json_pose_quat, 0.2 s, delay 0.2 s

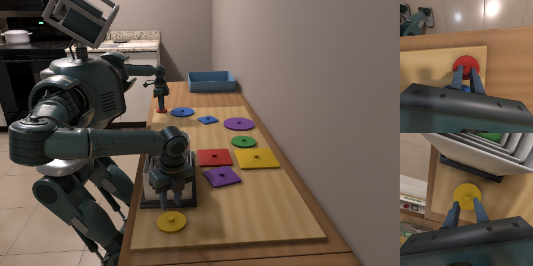R 401 -337 88, -10 11 -99, 76 65 0, 32. L 153 573 37, 0 0 -100, 10 100 0, 17. Base. Camera 570 -1016 625, -11 90 -42, 99 12 0
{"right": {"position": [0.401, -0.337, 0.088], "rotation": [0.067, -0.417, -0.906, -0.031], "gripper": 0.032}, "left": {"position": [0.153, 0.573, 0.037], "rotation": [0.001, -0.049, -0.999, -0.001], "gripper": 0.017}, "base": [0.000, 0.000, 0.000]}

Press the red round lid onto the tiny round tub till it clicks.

{"left": {"position": [0.157, 0.568, 0.049], "rotation": [0.002, -0.049, -0.999, 0.000], "gripper": 0.008}}
